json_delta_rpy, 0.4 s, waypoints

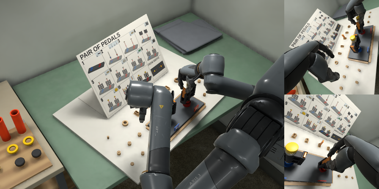R 443 -82 155, 3 -1 -100, 94 -33 3, 3, tips 17 32 123, 25 59 125, 6 45 63, -14 43 57. L 457 178 216, 0 0 -100, -73 68 0, 31, tips 16 -14 123, 26 -79 125, 6 -43 75, -13 -40 67. Base. Camera -33 740 1045, 46 -54 -71, -75 -66 0

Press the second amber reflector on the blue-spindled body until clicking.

{"right": {"position": {"x": 0.4, "y": 0.1, "z": -6.2}, "rotation": {"roll": 0.1, "pitch": -0.1, "yaw": -0.1}, "grip": 0.00, "thumb": {"thumb_x": 2.0, "thumb_y": 7.6, "thumb_z": -2.1}, "index": {"index_x": -0.9, "index_y": -7.0, "index_z": -2.0}, "middle": {"middle_x": 0.0, "middle_y": 0.0, "middle_z": -0.1}, "ring": {"ring_x": 0.1, "ring_y": -0.4, "ring_z": 0.0}}, "left": {"position": {"x": 0.0, "y": -0.1, "z": 0.1}, "thumb": {"thumb_x": 0.0, "thumb_y": 0.1, "thumb_z": 0.0}, "index": {"index_x": -0.3, "index_y": -0.1, "index_z": 0.0}, "middle": {"middle_x": 0.0, "middle_y": 0.0, "middle_z": 0.1}, "ring": {"ring_x": -0.1, "ring_y": -0.1, "ring_z": -0.6}}}
